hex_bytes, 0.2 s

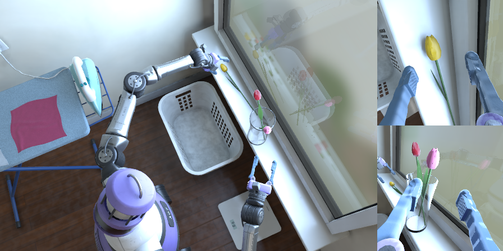R 203 1312 361, 29 -8 95, 96 5 -29, 54. L 48 1499 920, 50 82 29, 70 -58 42, 74. Camera 1578, -7 93 37, 100 7 0

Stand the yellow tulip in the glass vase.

80080080080080080074B803801806800800800433
